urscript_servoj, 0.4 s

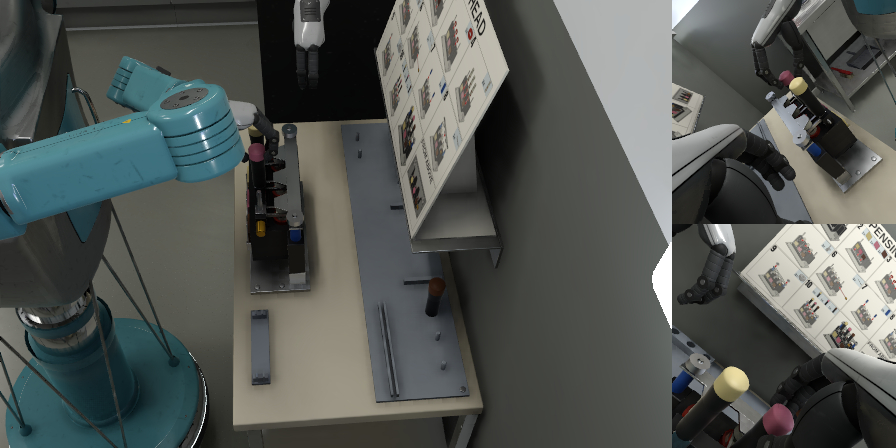R joints 110 -1 -110 124 48 -103 132, 409 22 220, 33 -3 -94, 94 -9 33, 26, tips 16 27 124, 25 68 125, 7 68 125. L joints 105 50 -105 83 131 -65 -68, 508 226 218, 0 0 -100, 0 100 0, 42, tips 15 -18 124, 24 -75 126, 7 -75 125. Torso joints 325. Base. Camera 447 -846 1075, 7 64 -77, 100 -9 2
servoj([1.9204, -0.0153, -1.9240, 2.1564, 0.8303, -1.8000, 2.3044]) # right
rq_move(186) # right
set_thumb([0.016, 0.027, 0.124]) # right
set_index([0.025, 0.068, 0.125]) # right
set_middle([0.007, 0.068, 0.125]) # right
servoj([1.8324, 0.8726, -1.8377, 1.4554, 2.2825, -1.1267, -1.1926]) # left
rq_move(144) # left
set_thumb([0.015, -0.018, 0.124]) # left
set_index([0.024, -0.075, 0.126]) # left
set_middle([0.007, -0.075, 0.125]) # left
set_torso([0.325])
set_base([0.000, 0.000, 0.0000])

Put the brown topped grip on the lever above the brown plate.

servoj([1.9201, -0.0156, -1.9247, 2.1561, 0.8291, -1.8000, 2.3048]) # right
rq_move(137) # right
set_thumb([0.016, 0.017, 0.124]) # right
set_index([0.024, 0.077, 0.125]) # right
set_middle([0.007, 0.077, 0.125]) # right
rq_move(143) # left
set_thumb([0.015, -0.019, 0.124]) # left
